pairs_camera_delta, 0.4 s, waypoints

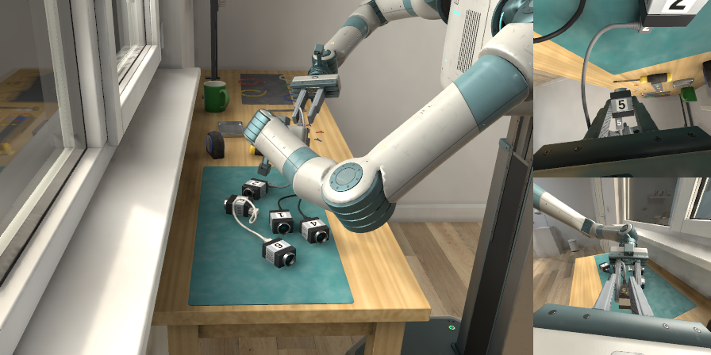R 93 -153 1407, -29 66 -69, -93 -1 37, 29. L 77 -93 1429, 32 3 95, -94 -10 32, 44. Base. Camera 611, 3 -91 -42

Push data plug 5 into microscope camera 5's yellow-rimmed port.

R: position x=+0 y=+0 z=+0 rotation rx=+0.0 ry=-0.1 rz=+0.1 grip=-1 | L: position x=-54 y=+17 z=+3 rotation rx=-16.5 ry=-7.7 rz=+27.3 grip=-10 | base forward=+0 left=+0 turn_left=+0.0
